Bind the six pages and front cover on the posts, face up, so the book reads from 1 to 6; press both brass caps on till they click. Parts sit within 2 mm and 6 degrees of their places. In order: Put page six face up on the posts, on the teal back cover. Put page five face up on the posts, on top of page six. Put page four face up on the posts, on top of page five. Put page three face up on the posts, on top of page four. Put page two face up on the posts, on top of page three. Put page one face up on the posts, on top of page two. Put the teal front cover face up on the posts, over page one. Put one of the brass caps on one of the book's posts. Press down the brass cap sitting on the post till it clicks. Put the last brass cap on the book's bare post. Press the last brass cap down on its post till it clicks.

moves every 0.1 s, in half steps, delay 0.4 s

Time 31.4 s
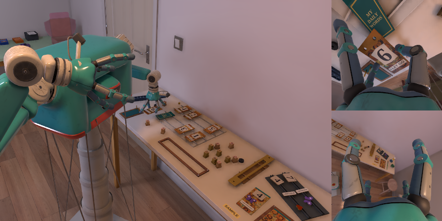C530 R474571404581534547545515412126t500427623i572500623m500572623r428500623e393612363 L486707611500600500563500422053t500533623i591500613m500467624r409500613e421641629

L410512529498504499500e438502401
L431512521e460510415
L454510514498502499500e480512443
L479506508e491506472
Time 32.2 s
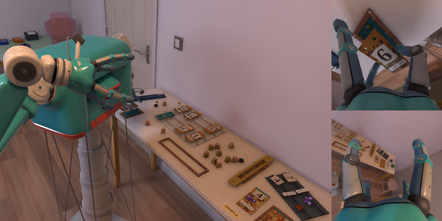C530 R474571404581534547545515412126t500427623i572500623m500572623r428500623e393612363 L450711622501600498560498420053t500533623i591500613m500467624r409500613e387637596

L513500506e510516502
L521504512502500501500e518528504
L523506513503500503500e522530506
L520506509e521528503
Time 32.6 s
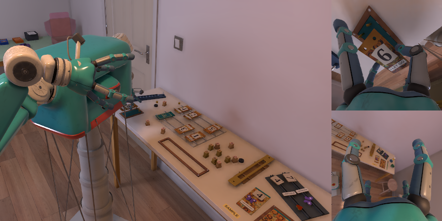C530 R474571404581534547545515412126t500427623i572500623m500572623r428500623e393612363 L450711623501600499560498420053t500533623i591500613m500467624r409500613e386637595

L513508506502500501500e516524494
L504510502e510520487
L502512501e509518484
L500514500e510518483
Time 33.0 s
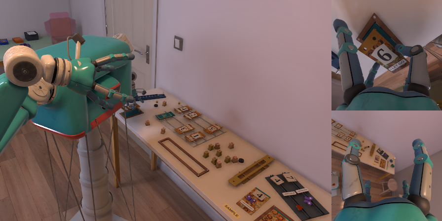C530 R474570404581534547545515412126t500427623i572500623m500572623r428500623e393612363 L454712625499600500560500420053t500533623i591500613m500467624r409500613e390642596

L500518500e510520483
L500522500e510522483
L500522500e511520481
L500518500e510516483
